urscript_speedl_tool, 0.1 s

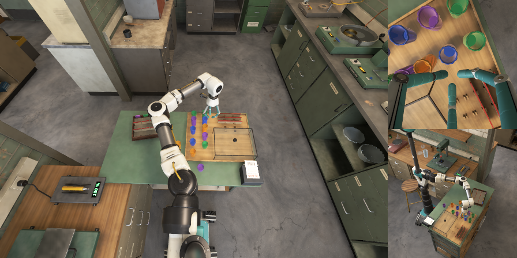R 121 919 677, 0 100 -1, 85 0 52, 20, tips 0 -16 199, 14 9 199, -14 8 199. Base. Head -88 58. Camera 1051, 0 85 52, 100 0 0

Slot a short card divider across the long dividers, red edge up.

speedl(in_tool([-0.104, 0.221, 0.020, 0.01, 0.00, 0.07]), a=5)
rq_move(227)
set_thumb([0.000, 0.000, 0.000])
set_index([0.000, 0.000, 0.000])
set_middle([0.000, 0.000, 0.000])
set_base([0.000, 0.000, 0.00])
set_head([0.00, 0.00])
